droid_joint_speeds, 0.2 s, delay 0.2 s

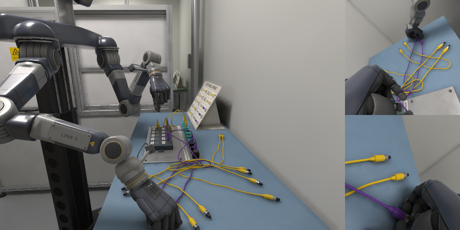R joints 63 59 -95 67 42 -40 34, 582 -396 -5, 0 0 -100, 97 -22 0, 3, tips 17 34 106, 18 61 107, 6 43 74, -10 40 66, -21 39 59. L joints -24 36 4 107 19 -110 -23, 440 -10 219, 0 0 -100, -57 82 0, 9, tips 15 -30 124, 15 -65 126, 7 -44 75, -10 -40 66, -21 -39 60. Torso joints 670. Base. Camera 715 -768 405, -25 93 -26, 97 26 -1

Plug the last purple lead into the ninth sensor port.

[0.00, 0.00, 0.00, 0.01, 0.00, 0.00, 0.00, 1.00, 0.004, 0.032, -0.014, 0.005, -0.024, -0.019, 0.002, -0.001, -0.015, 0.000, 0.000, -0.015, -0.003, -0.001, -0.014, 0.00, 0.00, 0.00, 0.00, 0.00, 0.00, 0.00, 0.91, 0.000, 0.000, 0.000, 0.000, 0.000, 0.000, 0.000, 0.000, 0.000, 0.000, 0.000, 0.000, 0.000, 0.000, 0.000, 0.000, 0.000, 0.000, 0.00]
